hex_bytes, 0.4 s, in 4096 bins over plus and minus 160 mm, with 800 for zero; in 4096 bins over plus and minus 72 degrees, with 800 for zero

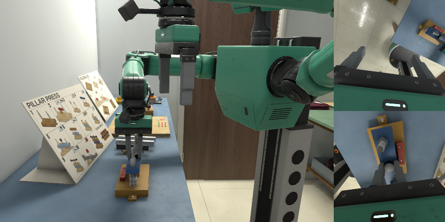R -97 326 744, 0 100 1, -100 0 -3, 22. L 15 83 484, 0 100 0, -32 0 95, 110. Base. Camera 431, 0 24 97, 100 -2 0

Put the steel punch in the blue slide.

8098088058027F9800A8B800800800800800800000800800800
